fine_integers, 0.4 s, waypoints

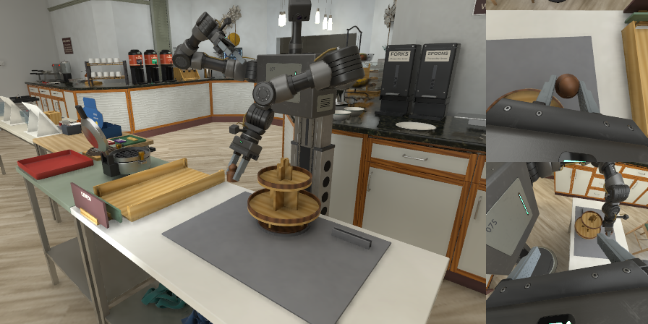R 330 -93 554, -10 78 -62, 89 35 29, 110. L 629 251 194, 50 -8 -86, -15 -99 1, 41. Base. Camera 1197 986 561, -60 -73 -33, -77 64 -2
32991,-9258,55368,-12298,-20876,-9307,11000,62870,25062,19361,29779,-2273,8163,4072,0,0,0

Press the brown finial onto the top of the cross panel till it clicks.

32955,-9247,55373,-12306,-20886,-9309,11000,52283,32451,28256,29824,-2279,8061,3119,2,0,-3
